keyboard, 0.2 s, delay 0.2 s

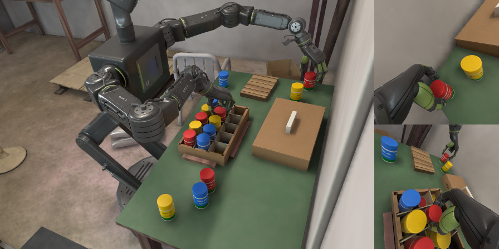R 54 743 945, 1 100 -1, 95 -1 33, 40, tips 15 17 124, 24 72 126, 6 72 125, -10 43 56, -22 42 51. L 467 750 1149, 0 100 0, -67 0 75, 59, tips 15 -10 125, 24 -83 125, 7 -84 125, -10 -40 66, -21 -39 60. Base. Camera 821, -7 65 76, 99 10 0

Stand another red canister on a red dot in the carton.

R> x13 thumb -2 -15 2 index 1 8 1 middle 0 9 3 L> x10
